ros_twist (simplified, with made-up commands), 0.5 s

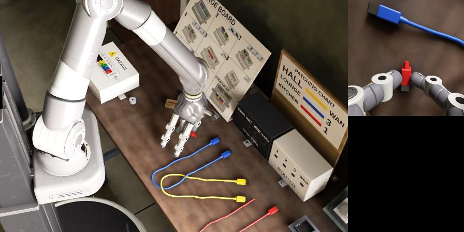R 473 139 25, -2 -3 -100, -79 -61 4, 10, tips 0 -18 175, 30 111 168, 0 15 177, -30 109 169. Camera 188 -936 1521, 13 60 -79, 98 -20 0

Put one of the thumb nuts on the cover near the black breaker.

twist: {linear: {x: -0.015, y: -0.002, z: -0.002}, angular: {x: 0.00, y: 0.00, z: 0.69}}
gripper: {position: 0.000}
thumb: {thumb_x: 0.000, thumb_y: 0.000, thumb_z: 0.000}
index: {index_x: 0.000, index_y: -0.013, index_z: 0.008}
middle: {middle_x: 0.000, middle_y: 0.000, middle_z: 0.000}
ring: {ring_x: 0.000, ring_y: -0.008, ring_z: 0.005}
